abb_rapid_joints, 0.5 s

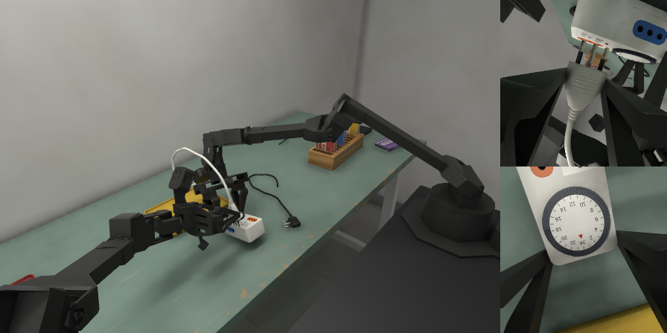R joints 28 59 41 23 98 30, 481 -153 34, -45 19 -87, 7 98 18, 56. L joints 45 55 61 89 49 -89, 425 -112 98, -12 -95 -29, 95 -2 -33, 31. Camera -25 251 532, 63 -61 -48, -71 -70 -5
T_ROB_R: MoveAbsJ [28.4,58.8,41.3,22.8,98.3,29.6], vmax, fine, tool0;
T_ROB_R: g_MoveTo 56.5;
T_ROB_L: MoveAbsJ [45.0,54.5,60.9,89.2,49.0,-89.4], vmax, fine, tool0;
T_ROB_L: g_MoveTo 31.4;

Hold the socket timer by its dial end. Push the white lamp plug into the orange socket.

T_ROB_R: g_MoveTo 46.5;
T_ROB_L: MoveAbsJ [48.2,62.1,47.0,88.0,47.2,-84.1], vmax, fine, tool0;
T_ROB_L: g_MoveTo 26.4;
